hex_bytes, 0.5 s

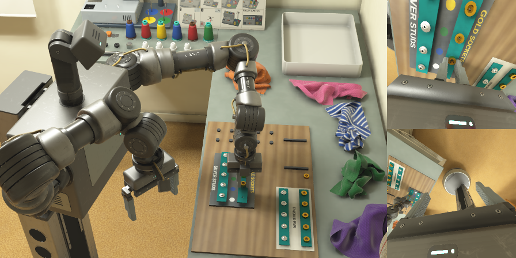R -122 996 878, 0 100 0, -77 0 -64, 110. L 127 1397 1306, 0 100 0, 100 0 -2, 17. Base. Camera 1452, -2 66 75, 100 3 0

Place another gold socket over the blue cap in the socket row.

8008008008008008000007F97FD86A800800800DE7800800800
